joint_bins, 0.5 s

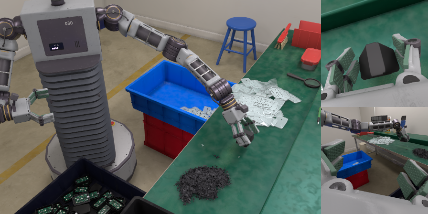R joints 25 19 -11 98 -70 88 -41, 530 -57 236, -19 98 -7, 93 15 -35, 112. L joints 50 55 -37 56 -140 55 41, 743 723 81, 54 40 -74, 67 -74 9, 79. Torso joints 261. Camera 1664 188 1023, -78 14 -61, 20 98 -3

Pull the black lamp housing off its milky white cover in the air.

103 108 115 149 99 81 133 255 93 160 157 193 209 160 131 158 129
